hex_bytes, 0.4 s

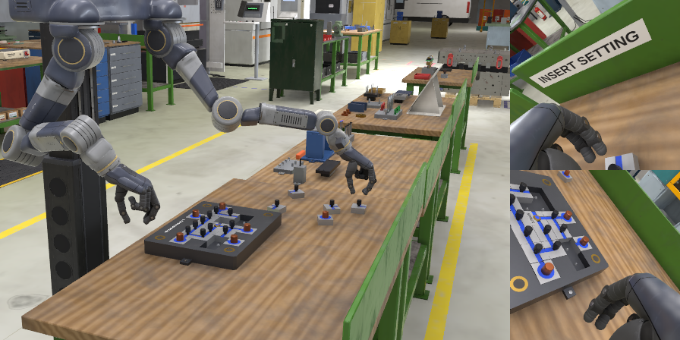R -270 507 1362, 0 100 0, 99 0 15, 29, tips 15 25 124, 24 69 126, 6 69 125, -10 40 66, -21 39 59. L 335 569 1809, 0 100 0, -100 0 -5, 23, tips 15 -28 124, 23 -65 125, 6 -66 125, -10 -40 66, -21 -38 59. Base. Camera 640, 1 27 96, 100 -2 0

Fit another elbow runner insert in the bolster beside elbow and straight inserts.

800800800800800800B118008008008008008008008008008008008008008008007FC80080C8028087F2C41800800800800800800800800800800800800800800800800800800
